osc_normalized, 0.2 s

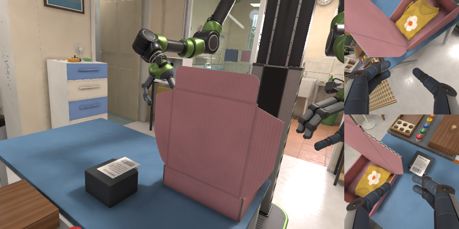R 664 -209 1023, 43 31 -84, 57 -82 -1, 46, tips 0 -32 145, 12 30 146, -12 31 146. L 667 246 1027, 29 -51 -81, -65 52 -56, 46, tips 0 32 145, 12 -31 146, -12 -31 146. Base. Camera 1237 244 1188, -79 -54 -28, -58 81 8

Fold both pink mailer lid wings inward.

[0.074, -0.029, 0.011, -0.059, -0.148, 0.233, 0.27, 0.000, 0.000, 0.000, 0.000, 0.000, 0.000, 0.000, 0.000, 0.000, 0.062, -0.012, 0.024, -0.141, 0.105, 0.259, 0.27, 0.000, 0.000, 0.000, 0.000, 0.000, 0.000, 0.000, 0.000, 0.000, 0.000, 0.000, 0.000]
